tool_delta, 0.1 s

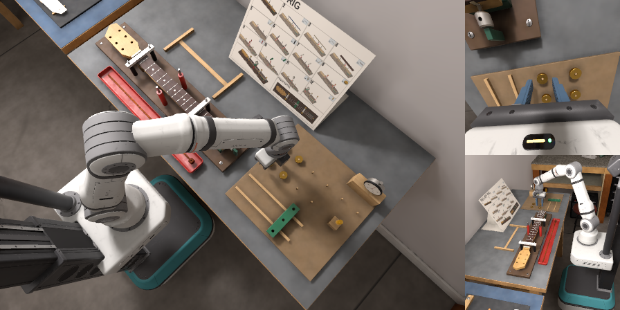R 107 852 257, 0 100 1, 77 0 64, 40. Camera 891, -2 95 31, 100 2 0

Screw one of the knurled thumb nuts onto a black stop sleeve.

R500500501500500500500
